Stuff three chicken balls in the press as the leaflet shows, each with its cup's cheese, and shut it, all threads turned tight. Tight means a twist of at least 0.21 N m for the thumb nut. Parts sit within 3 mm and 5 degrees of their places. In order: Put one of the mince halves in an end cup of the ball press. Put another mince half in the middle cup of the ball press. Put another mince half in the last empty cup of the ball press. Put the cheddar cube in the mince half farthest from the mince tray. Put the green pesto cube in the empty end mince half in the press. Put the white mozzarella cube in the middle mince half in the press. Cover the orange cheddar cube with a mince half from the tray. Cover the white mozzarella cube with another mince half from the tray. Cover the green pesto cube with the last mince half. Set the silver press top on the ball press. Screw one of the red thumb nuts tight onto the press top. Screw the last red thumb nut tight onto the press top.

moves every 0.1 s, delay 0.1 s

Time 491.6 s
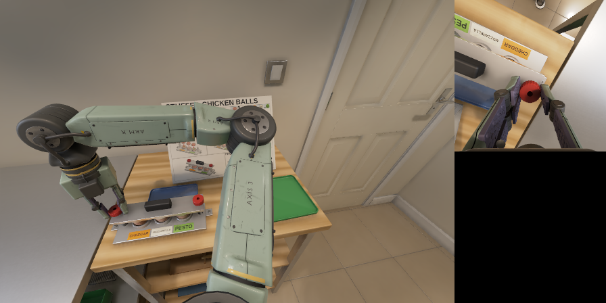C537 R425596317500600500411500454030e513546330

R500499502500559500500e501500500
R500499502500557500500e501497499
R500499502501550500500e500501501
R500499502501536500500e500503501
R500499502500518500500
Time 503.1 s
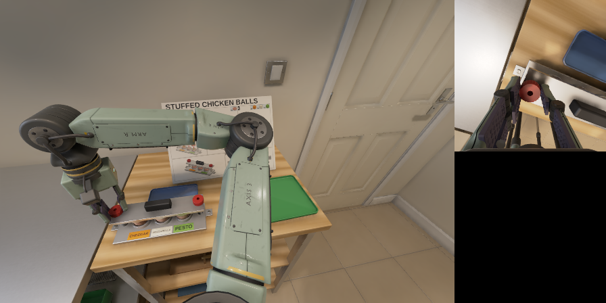C537 R425596317500600500594500535030e513547331

R500500500500561500500e500500500
R500500500500561500500e500498499
R500500500500561500500e499500500
R500500500500560500500e500498499
R500500500500559500500e499500500
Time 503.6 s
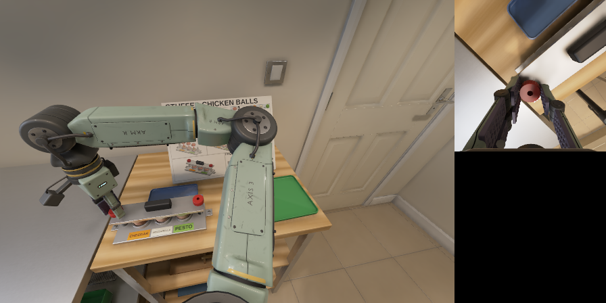C537 R425597317500600500572500431030e514546330

R500500500500560500500e499500500
R500500500500560500500e499498499
R500500500500560500500e499500500
R500500501499560500500e499502501
R499500501499560500500e499501501
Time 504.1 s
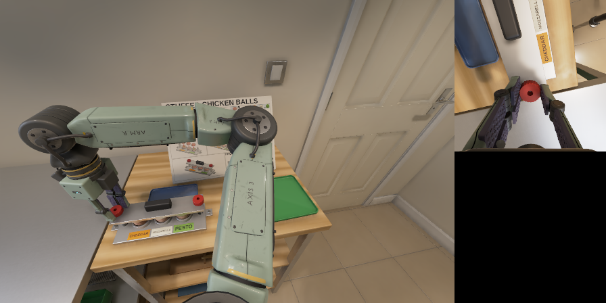C537 R425597317500600500470500405030e514546330

R499500501500560500500e499502501
R499500501500560500500e500499499
R500500501500559500500e500501500
R500500501500559500500e500500500
R500500501500559500500e500500500
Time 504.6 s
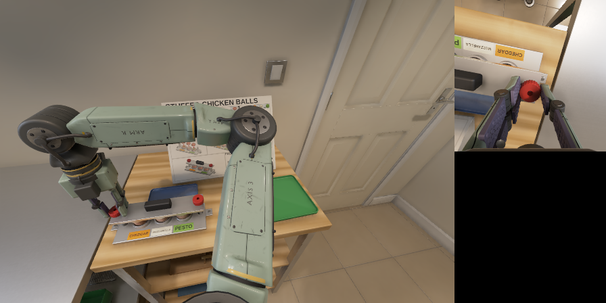C537 R425597317500600500401500486030e513546330

R500500501500556500500e500498499
R500500501500550500500e500502501
R500499501500537500500
R500499501500517500500
hold
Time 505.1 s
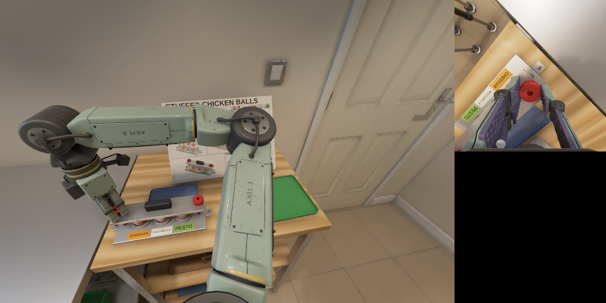C537 R425597317500600500423500563030e513546330

hold
R500499501500499500510
R500499501500499500509
hold
hold
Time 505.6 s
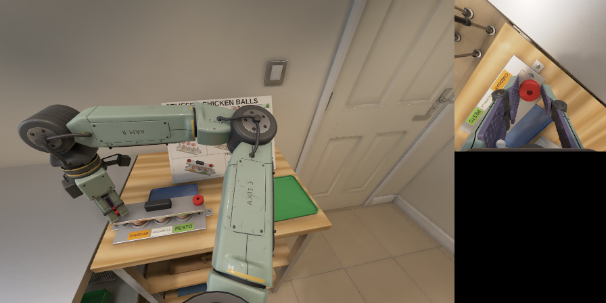C537 R425596317500600500425500566038e514545330

R500501500500497500500
R500501500500480500500
R500500500500462500500e496518508
R500500500500450500500
R499500499500444500500
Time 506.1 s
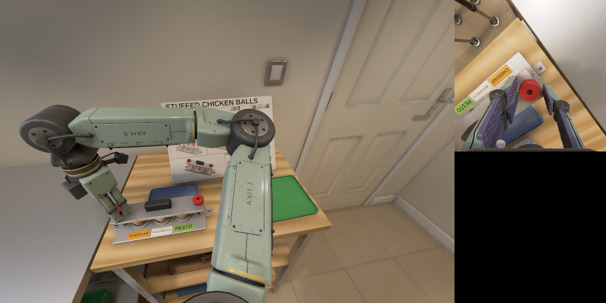C537 R425597318500600500409500541039e513549332

R500500499500442500500e497510504
R500500500500440500500e499503501
R500500500500441500500e500498499
R500500500500440500500e500501500
R500500500500442500500e500500500
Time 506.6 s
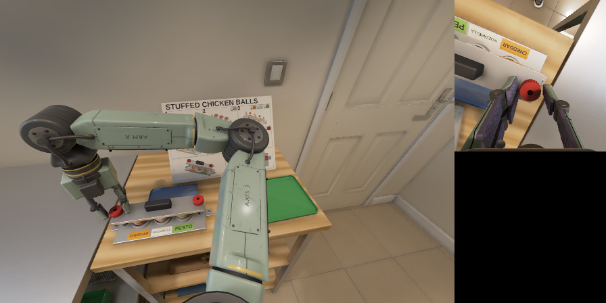C537 R425596317500600500429500430039e511555334

R500500499500441500500e501496499
R500500500500441500500e500499500
R501500500500440500500e501500500
R500500500500441500500e500503501
R500500500500441500500e501497499
